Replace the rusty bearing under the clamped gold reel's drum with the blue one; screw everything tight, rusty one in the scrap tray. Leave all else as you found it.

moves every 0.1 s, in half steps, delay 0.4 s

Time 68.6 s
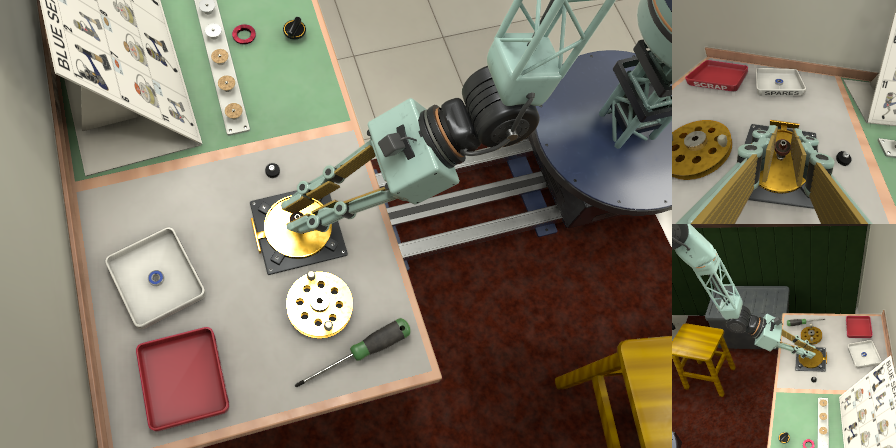C567 R492745360421557478473500596023e587585401

R466484450500498500500
R453498427500496500500
R445504415
R440508410497494501500
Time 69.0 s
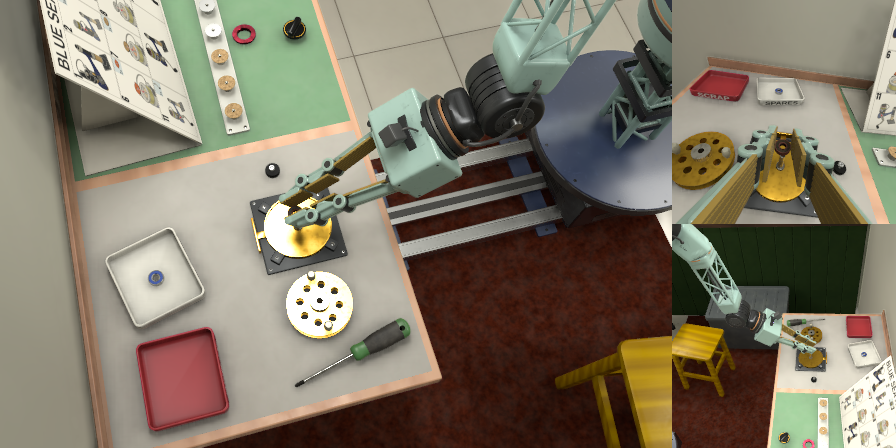C567 R491738359421557478473500596023e589579403

R440508410
R442506410497494501500
R441508408499494502500
R440508410499492502500
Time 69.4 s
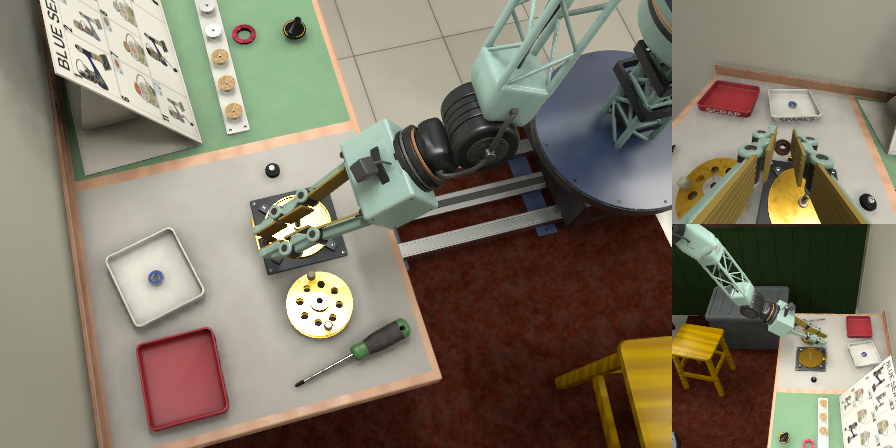C567 R481737343422558478472499596023e590583399

R440506410497492503500
R440506411
R442510412497494503500
R448518423
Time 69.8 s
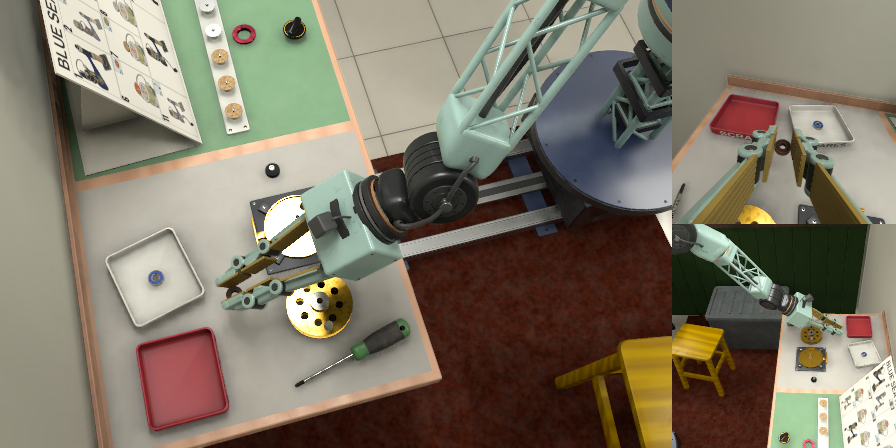C567 R469739324423558476470499595023e587594393

R458524437497494503500
R473538461
R487548483
R496546494
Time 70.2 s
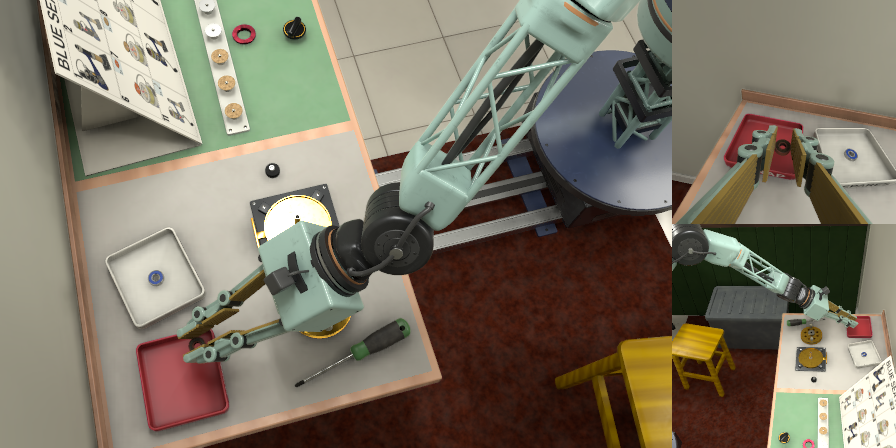C567 R456741306423559473467499594023e584608387

R498538499
R500522500
R499512502500500500517
hold
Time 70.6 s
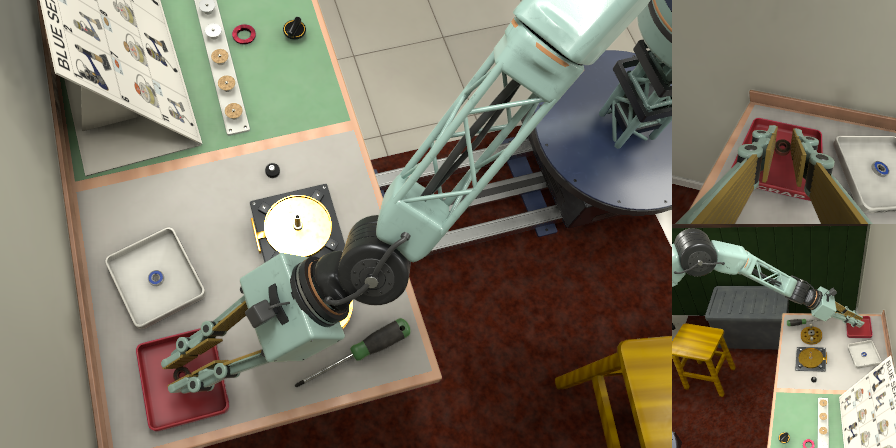C567 R452749299424558471465500594023e582620384

hold
hold
hold
hold
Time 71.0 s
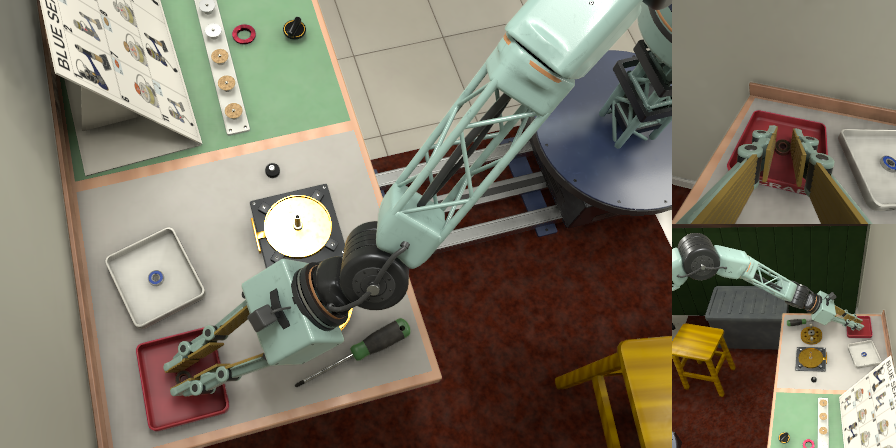C567 R452753299423557471465500594023e581625383

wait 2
R500488500
R500476500
R500456506
R496450518
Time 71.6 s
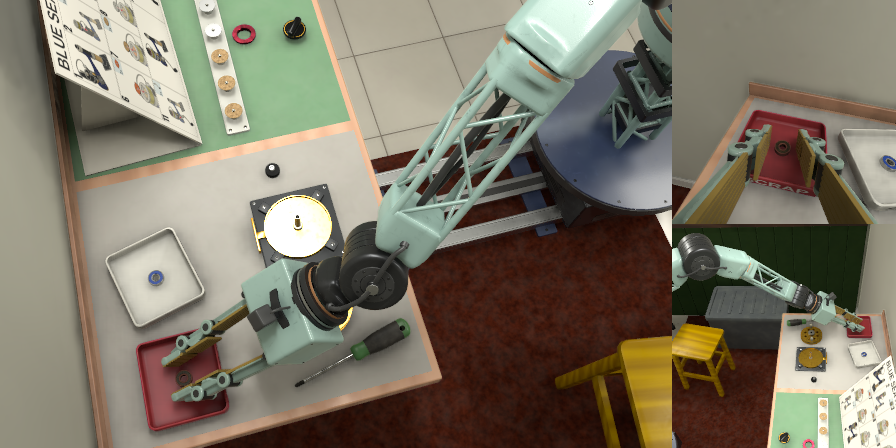C567 R452753299423557471465500594040e581625383

R486456542500504500500
R475472567500508500500
R467492588499508502500
R462494603499510504500
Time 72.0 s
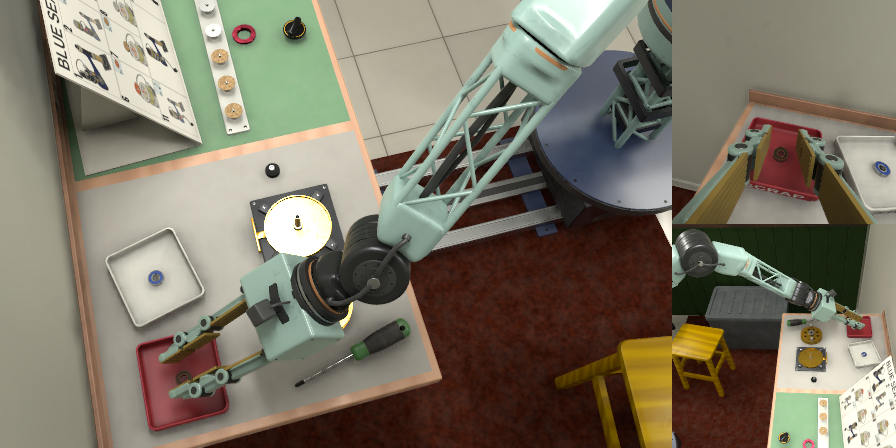C567 R452747300423557471465500594040e581621384

R463502606499510502500
R465504600501510503500
R470510581501510503500
R479520554
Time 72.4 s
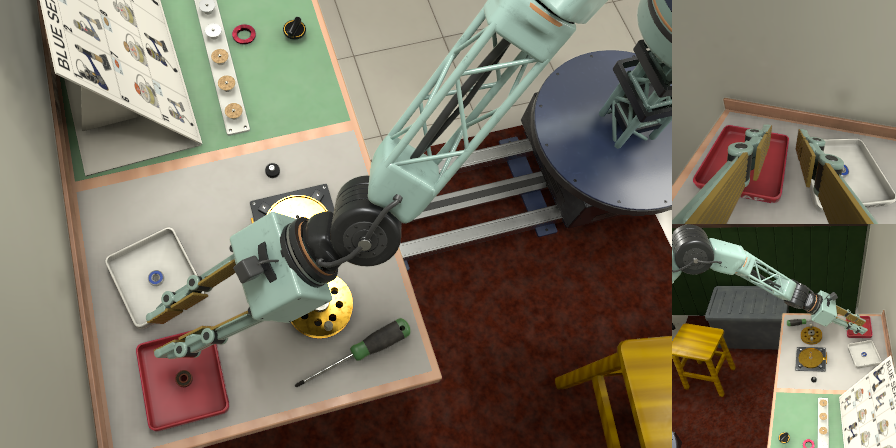C567 R446741315421556474469500595040e579613390

R490524528
R496518511
R499510502
R502504501500502500500
